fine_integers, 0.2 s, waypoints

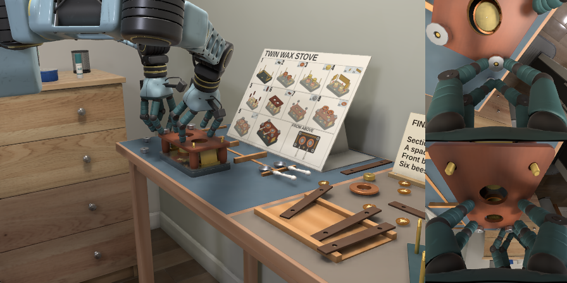R 441 -168 911, -1 47 -88, -100 -1 0, 61, tips 18 -38 131, 19 39 131, -19 37 131, -19 -38 131. L 397 -57 904, 0 0 -100, -88 -47 0, 17, tips 19 17 129, 19 -17 130, -19 -6 130, -19 3 130. Base. Camera -62 -1103 1179, 49 83 -27, 85 -52 -3
44078,-16819,91124,-19602,19357,4955,6061,1841,-3823,13113,1857,3858,13132,-1857,3742,13149,-1857,-3819,13081,39744,-5740,90397,-26901,16177,-16,1709,1874,1656,12949,1857,-1673,13009,-1857,-638,13018,-1857,275,13018,0,0,0

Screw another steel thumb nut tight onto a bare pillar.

44037,-16682,89510,-19411,19290,4969,4611,1966,-3389,13154,1857,2658,13232,-1857,3778,13151,-1857,-3803,13116,40225,-5665,90373,-25537,18254,-5,247,1869,-1210,11430,1857,2510,10120,-1857,3292,9657,-1857,-3595,9471,7,7,1
